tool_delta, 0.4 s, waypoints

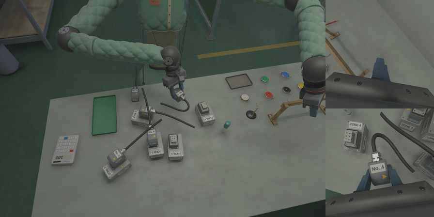R 72 759 564, 21 94 -27, -79 -1 -62, 42. L 604 650 385, 39 86 -32, -64 0 -77, 0. Camera 875, 0 85 53, 100 1 0

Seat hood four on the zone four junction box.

R526495456518500451490 L500500501
